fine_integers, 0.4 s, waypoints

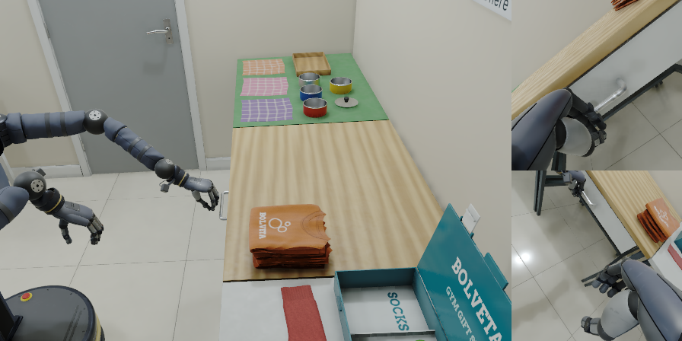R 468 -200 241, -17 -7 -98, 91 38 -18, 47, tips 14 16 125, 21 78 126, 4 78 126, -13 77 122, -28 81 110. L 786 168 39, 29 -9 -95, -95 9 -30, 0, tips 15 -41 123, 21 -54 125, 2 -52 125, -12 -51 121, -28 -55 109. Base. Camera 984 -1134 1052, -1 83 -55, 100 -2 -5
46794,-19991,24087,-16789,-25232,2292,4659,1448,1641,12462,2087,7837,12581,373,7762,12551,-1251,7686,12163,-2819,8108,10974,78590,16764,3853,-19770,21985,-4022,0,1545,-4075,12334,2145,-5355,12520,250,-5226,12528,-1237,-5056,12068,-2789,-5498,10931,0,0,0

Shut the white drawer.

46669,-19981,24175,-16801,-25247,2288,9600,1465,-1201,12293,2091,10472,12435,370,10639,12542,-1256,10486,12137,-2721,10223,10337,72046,17017,6042,-20174,22743,-3136,2184,1539,-2567,12369,2149,-6633,12533,366,-6708,12554,-1230,-6524,12150,-2794,-6887,10937,0,0,0
